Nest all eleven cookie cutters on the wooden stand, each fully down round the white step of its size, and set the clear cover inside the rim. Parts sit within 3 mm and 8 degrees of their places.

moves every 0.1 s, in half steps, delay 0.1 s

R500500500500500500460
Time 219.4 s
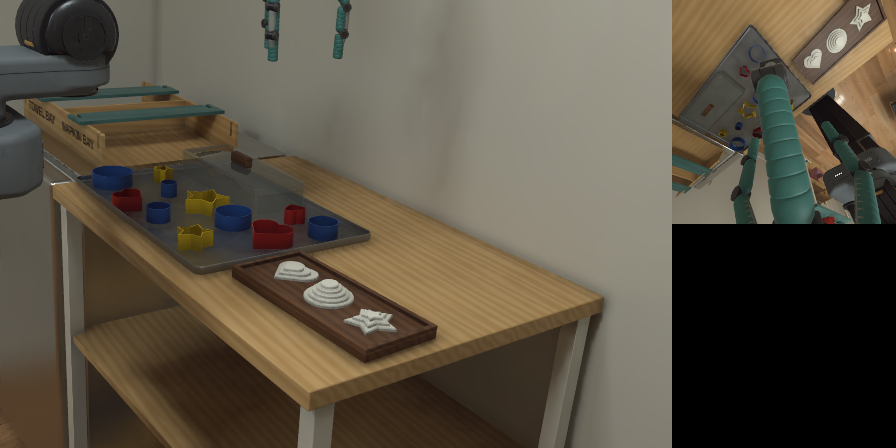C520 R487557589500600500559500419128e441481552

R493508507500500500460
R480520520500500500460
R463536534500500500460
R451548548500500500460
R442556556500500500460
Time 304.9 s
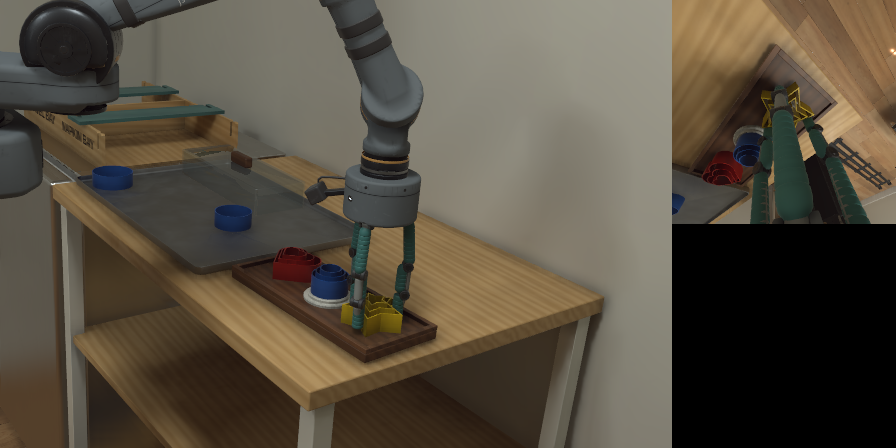C520 R522631514501600500552499415060e486510512

R500502500
hold
hold
hold
R500490500
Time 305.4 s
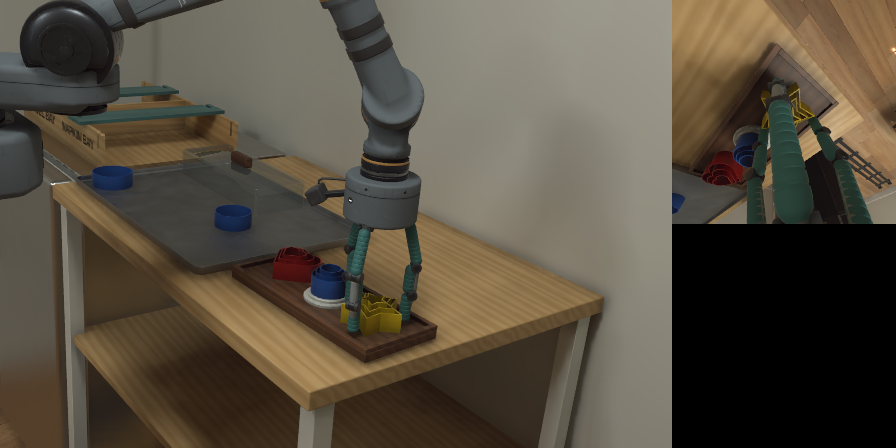C520 R521631514500600500552500415083e486510512

R500470500
R496448508
R486434522
R471444545498498501500
R457468570
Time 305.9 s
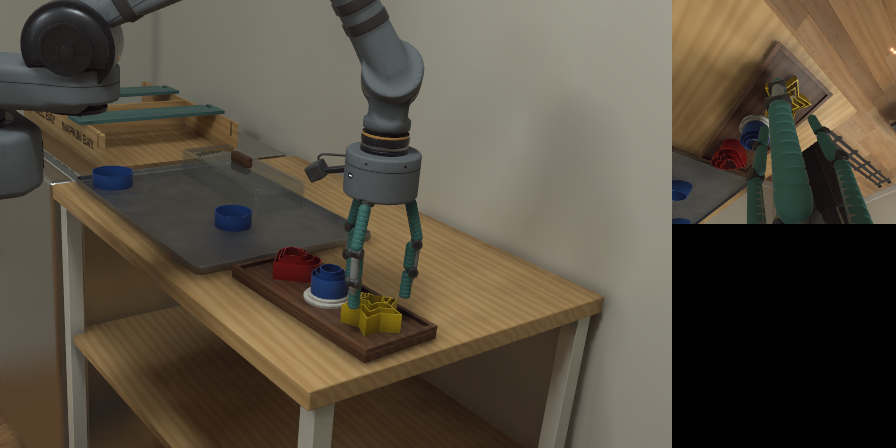C520 R520619517501600500552500415083e480500515

R447488585498498501500
R444498590501498502500
R445500589501496502500
R445500589
R445502589500498500500
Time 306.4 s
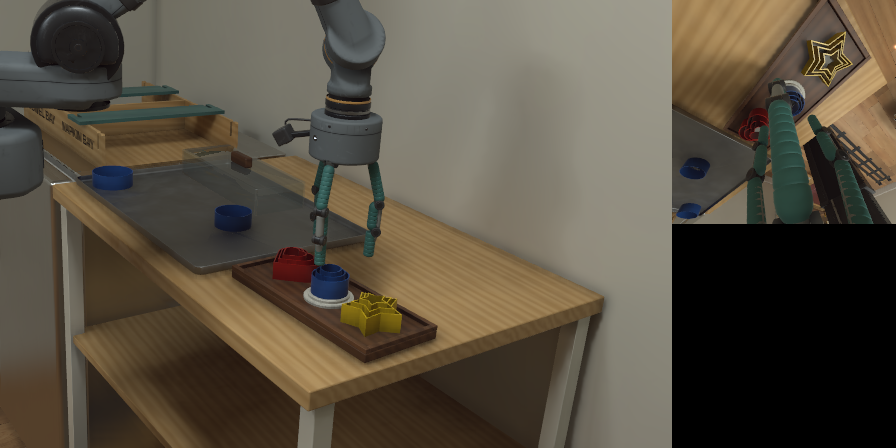C520 R506617541500600500554500416083e472495532

R445502589500498500500
R445500589
R444500587501498502500
R444502587501496502500
R445502589500496500500
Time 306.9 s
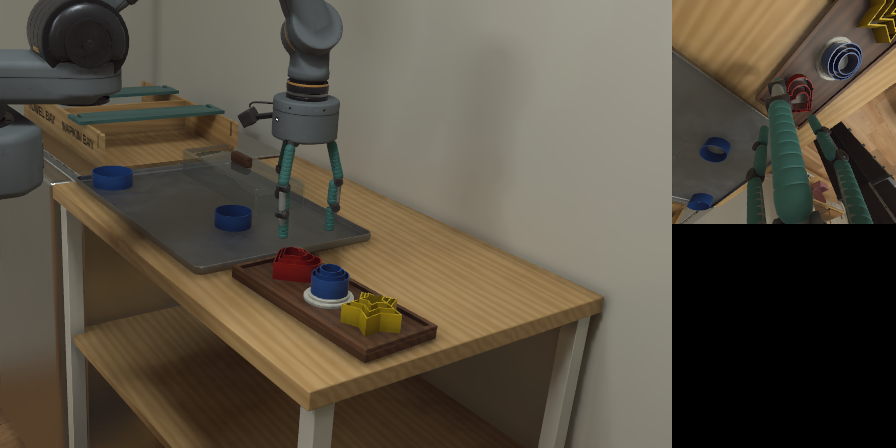C520 R491617565500600500556500417083e463494549

R447502590
R445500589500498500500
R445500589
R447500587501496502500
R445504589
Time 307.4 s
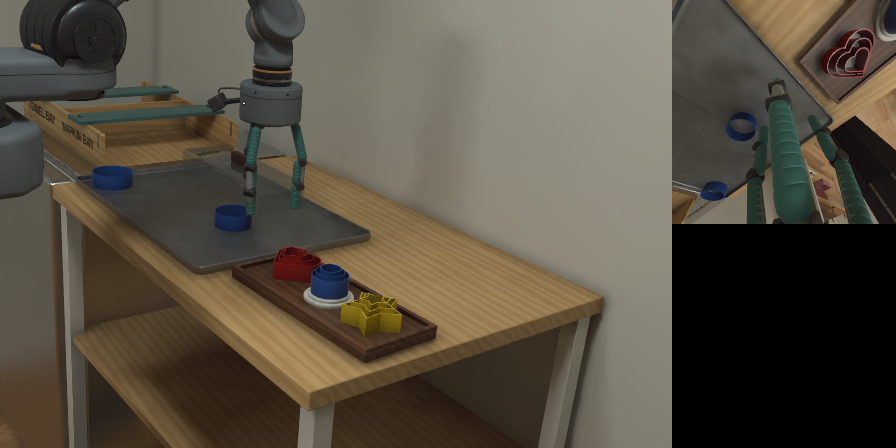C520 R477617590500600500558500418083e452496567

R447510587
R452518577502498499500
R463528558
R477530536
R490524517
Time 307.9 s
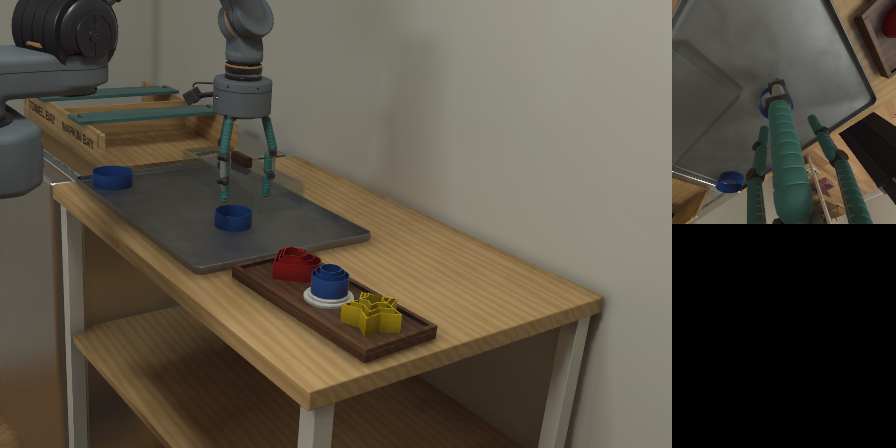C520 R465622610500600499559500419083e444502581

R497516507
R501510502
R500504500500498500500
R500502500
hold
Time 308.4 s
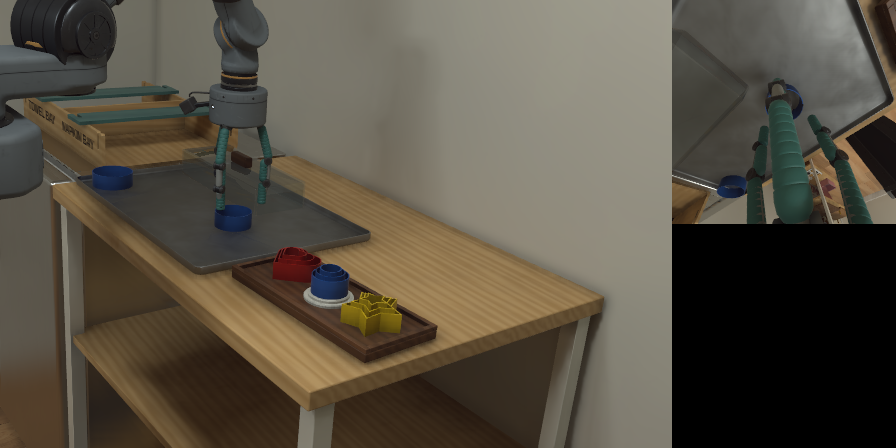C520 R464625612500600500560500420083e445504582

hold
R499516498
R499532498
R500536500
R501528502
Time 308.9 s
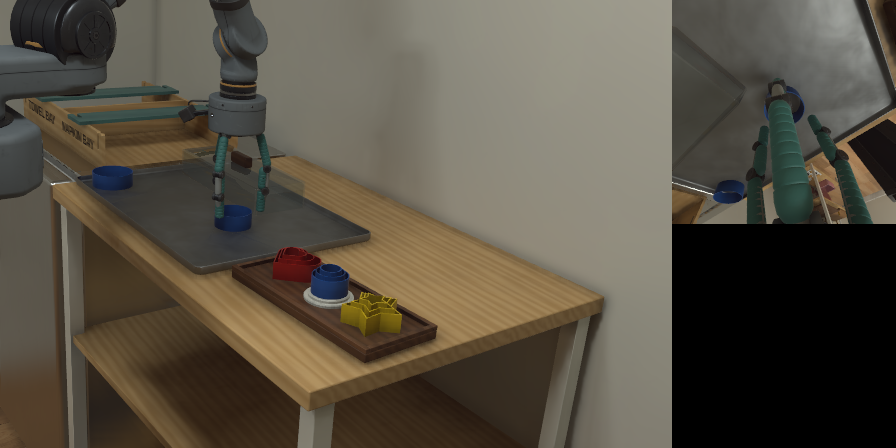C520 R464631611500600500560500420083e446508584

R500518500
R502512499
hold
R500502500
hold
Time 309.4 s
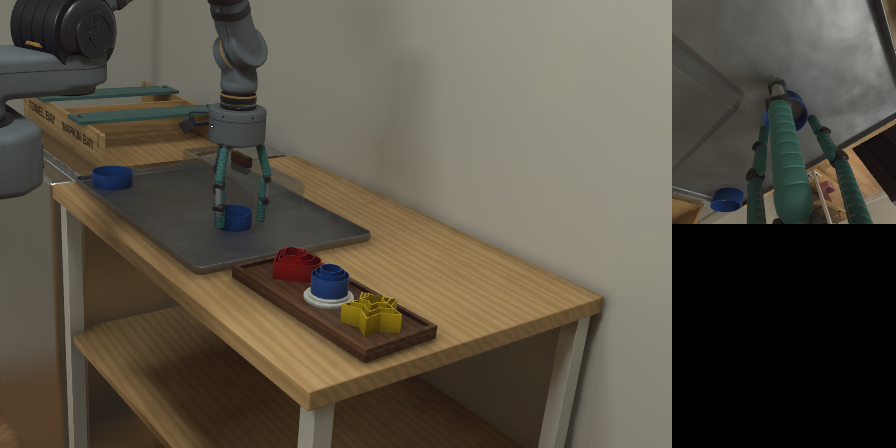C520 R464634611500600500560500420083e447510585

hold
R500500500500500500479
hold
hold
hold
hold
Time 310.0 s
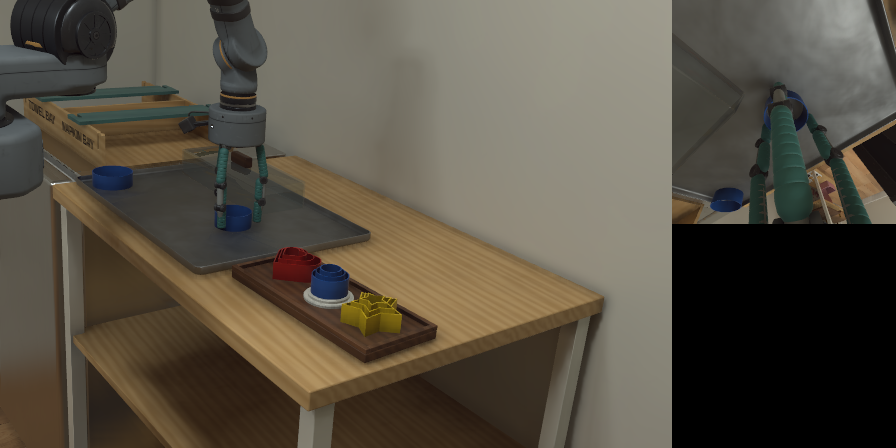C520 R464634611500600500560500420067e447510585

hold
hold
R500500500500500500493
R502488499500500500504
R502468496
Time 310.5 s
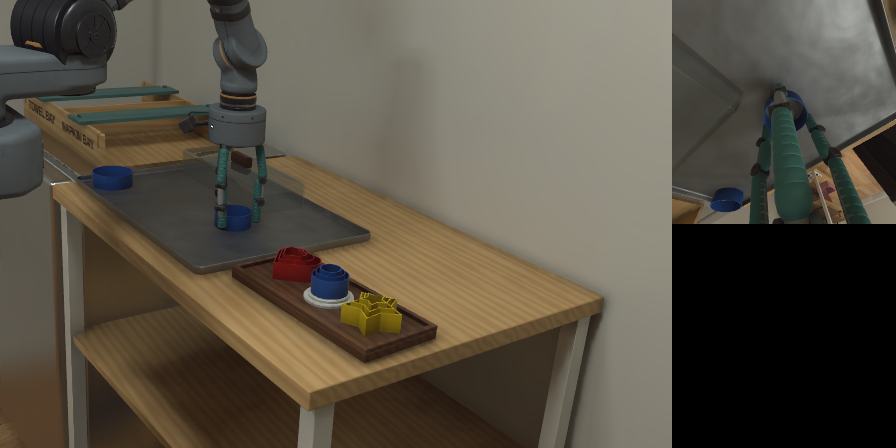C520 R464633611500600500560500420066e446509585

R512456476
R530456446500498500500
R546464423501494502500
R552474411500494503500
R552482408498494501500
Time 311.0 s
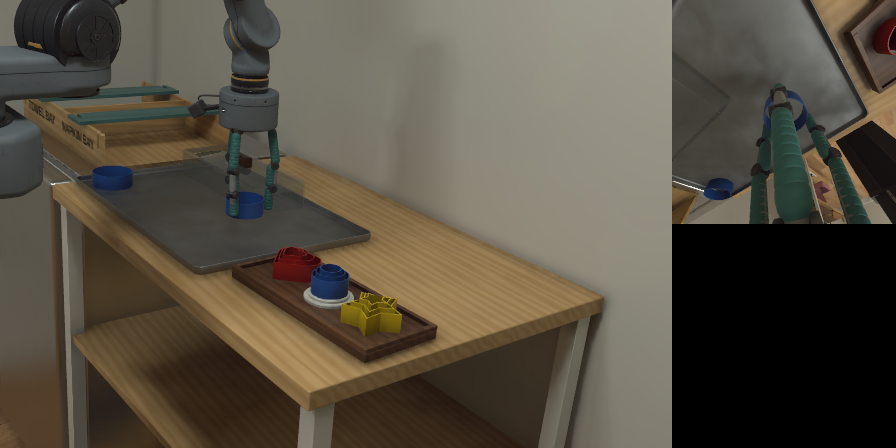C520 R473623596500600501562501422066e452499571

R554486407497494500500
R554486407497494500500
R554486407498494501500
R554486407500494500500
R554488407500494500500
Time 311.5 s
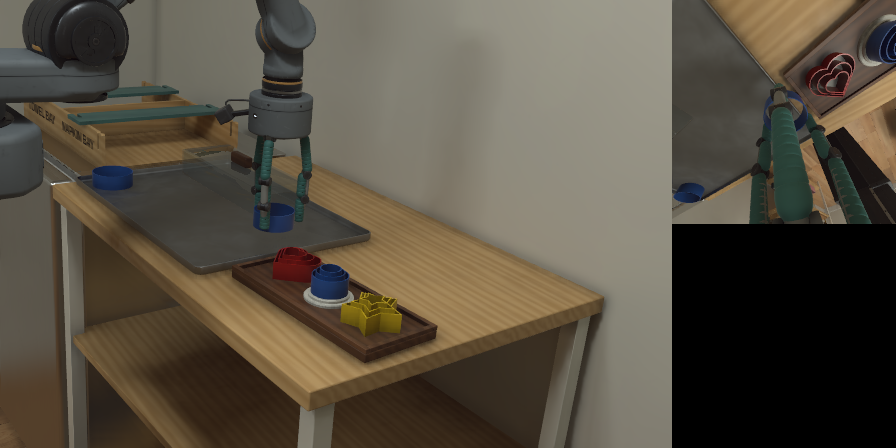C520 R487619570500600500567500426066e462494552

R554486407500494500500
R554486407498496501500
R557488408497496500500
R555490409499494498500
R550496415500494500500
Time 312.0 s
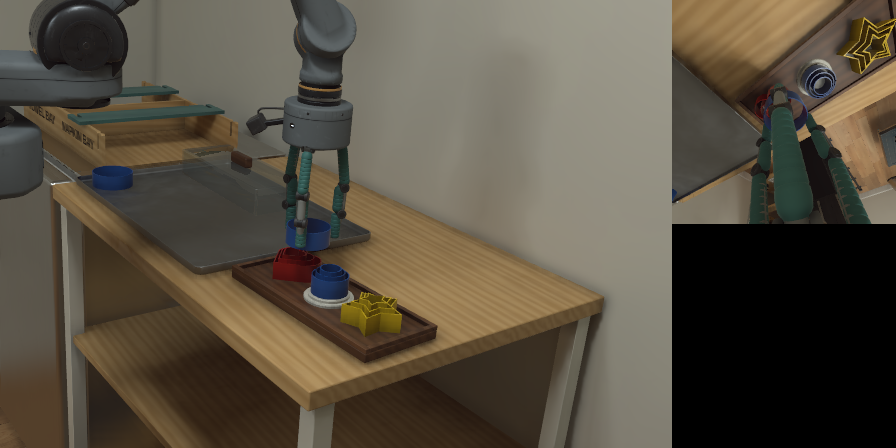C520 R501615545500600500571500430066e469493532

R542508428500496500500
R528518450
R514522478
R504518495
R500512500
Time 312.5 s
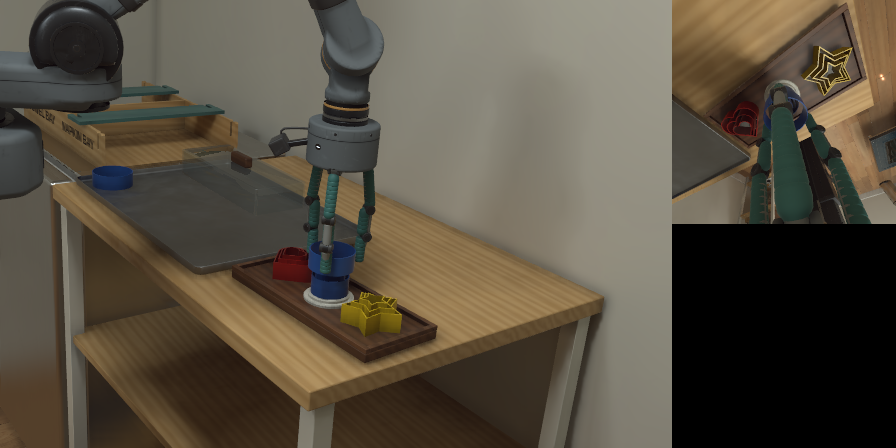C520 R508619533500600500572500431066e475497524

R500506500
hold
hold
hold
R498518501
R500532500500500503500
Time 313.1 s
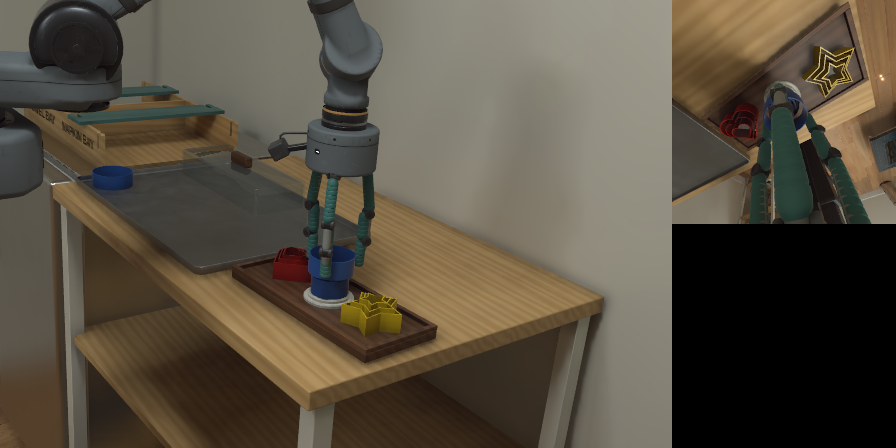C520 R508620533500600500572500431066e476498525

R501536502
R501532502
R500524500
R499514498
R499510498
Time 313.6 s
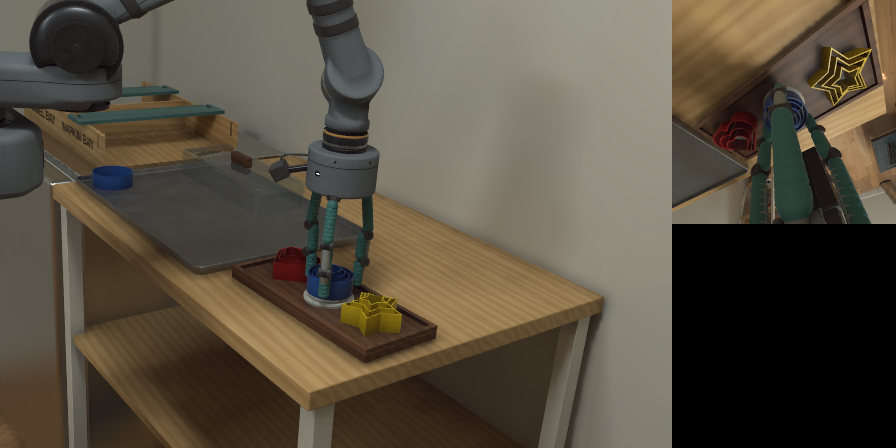C520 R508629533498600500572501431066e480504526

R500508500
hold
hold
R500504500501500502521
hold
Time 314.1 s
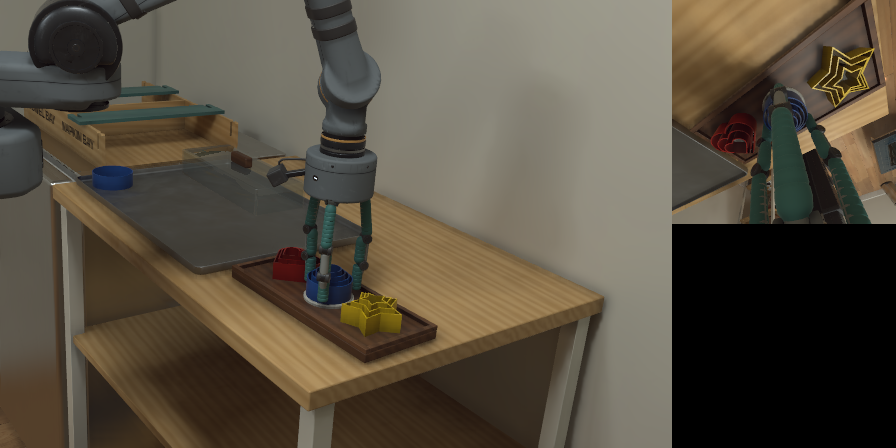C520 R508630533499600500572500431066e481504526

hold
hold
hold
hold
R500488500
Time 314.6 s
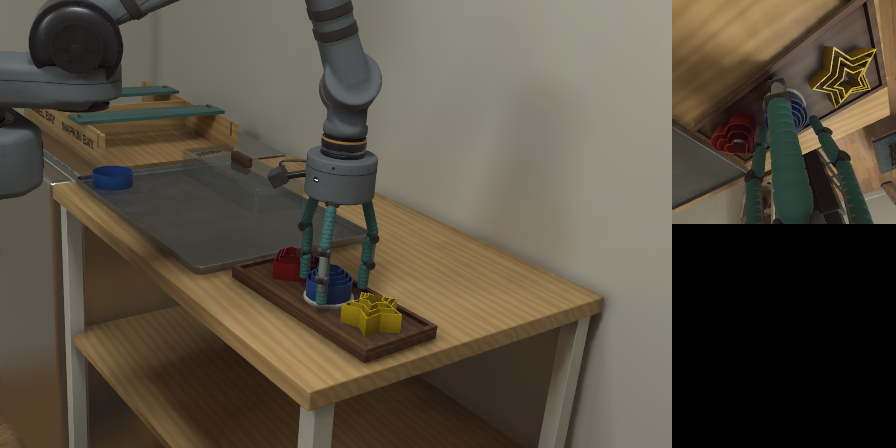C520 R508630533499600500572501431087e481504526

R500468500
R495446506
R483430517
R464438538
R444464562e454468535
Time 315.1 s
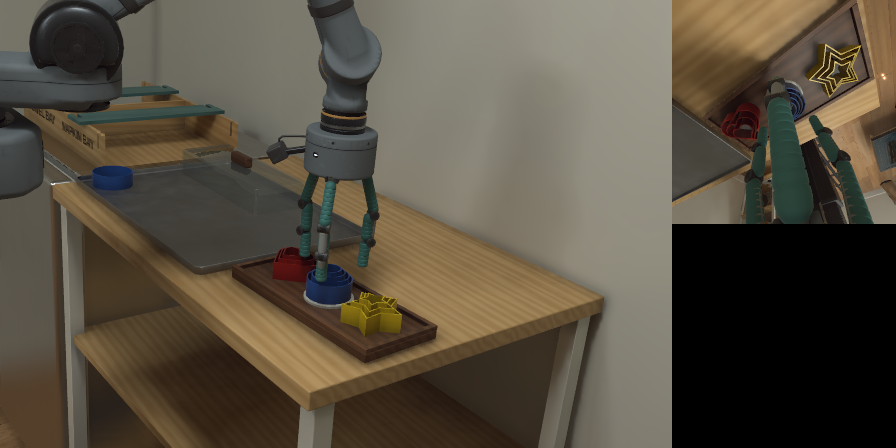C520 R505617536499600501572501431087e472494527

R432490576498500501500e457480550
R428500581e462488560
R426504583500502500500
R427504580
R426504578
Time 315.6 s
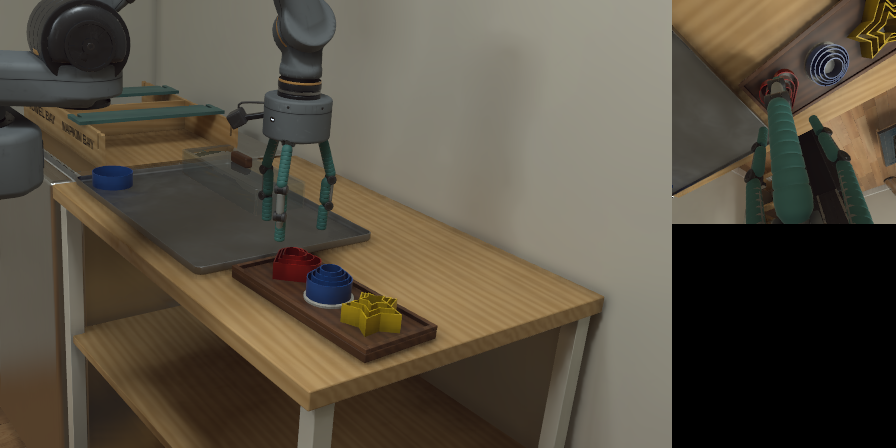C520 R487615557500600500571500430087e461490543

R427504580
R428504581500502500500
R428504579
R427504580
R428504579
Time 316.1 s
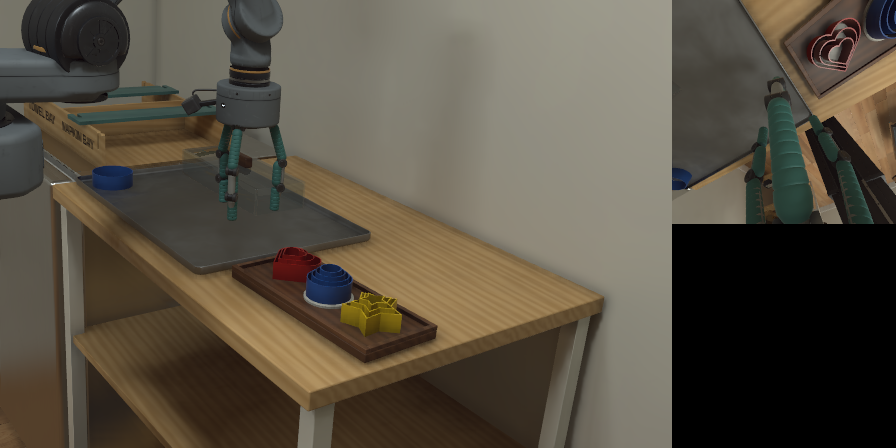C520 R467616579500600499571500429087e448490561

R428504581501500502500
R427504580501502502500
R427504580
R428504579
R427504580500500500500
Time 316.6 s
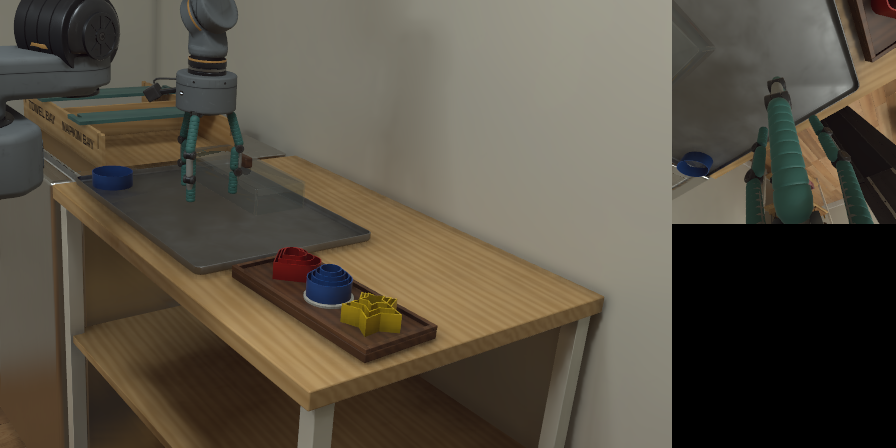C520 R448617601499600500570500428087e434493577

R430504580502502499500
R430504580
R428504579
R427504580
R428504581
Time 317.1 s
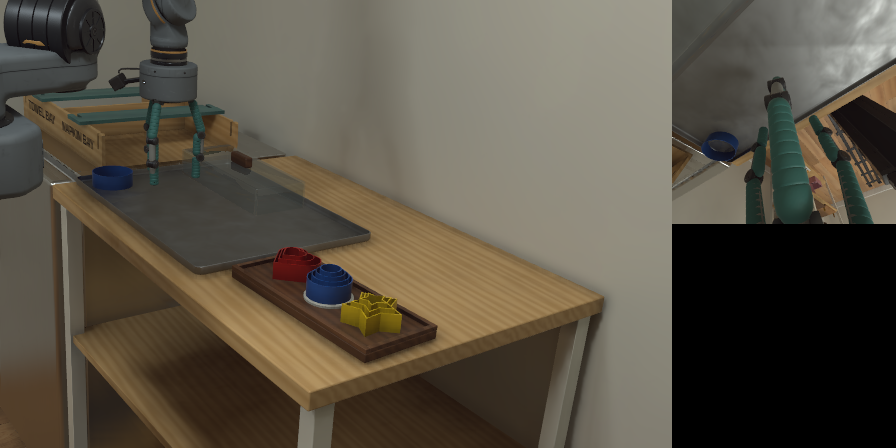C520 R428618624500600500569500428087e418498591

R430504580500502500500
R428504579
R427506580
R428506581503502500500
R435512574
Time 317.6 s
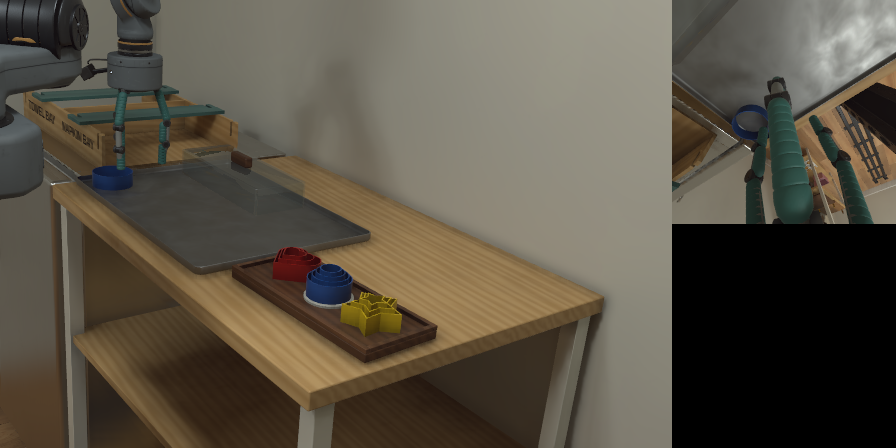C520 R409620646500600499568499427087e404509603

R446518561
R463522544
R479520525
R493516510
R499510506
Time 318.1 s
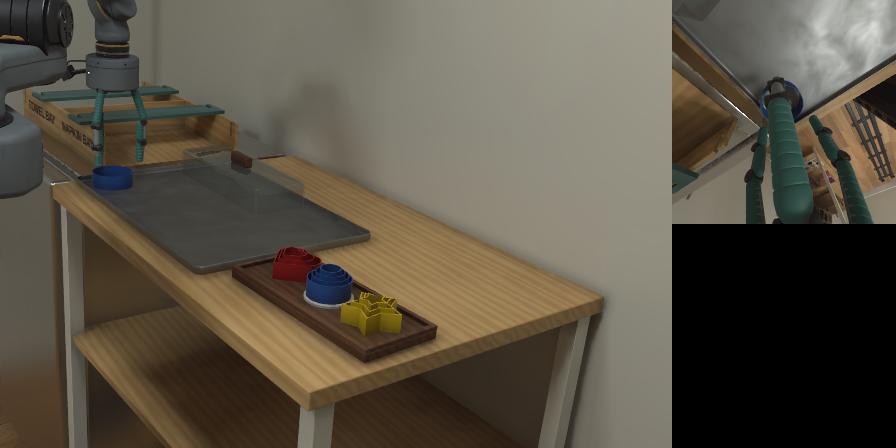C520 R398625658500600499568500426087e397519609

R500506503502500499500
hold
hold
hold
R502500499
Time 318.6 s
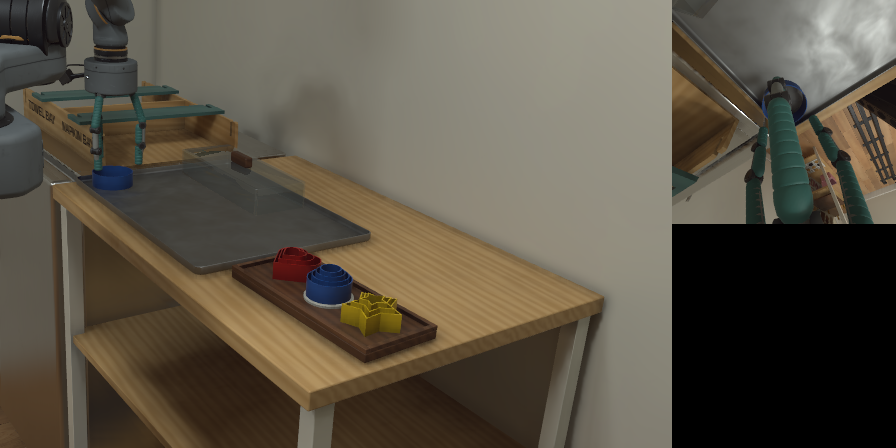C520 R398626659500600500568500426087e397519610

hold
hold
R502512499500500500508
R502524499
R502526499
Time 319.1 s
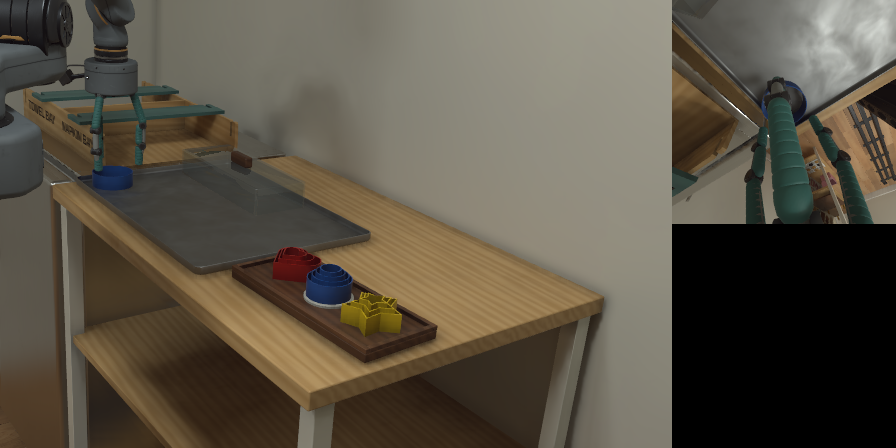C520 R398628658500600500568500426090e397521610

R502522499
R500514500
R500508500
R500504500
hold
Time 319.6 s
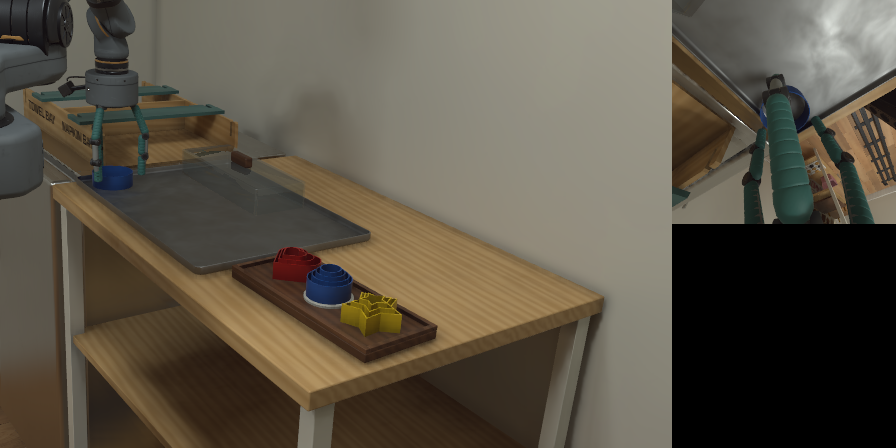C520 R398632658500600500568500426095e397523611

hold
R500500500500500500479
hold
hold
hold
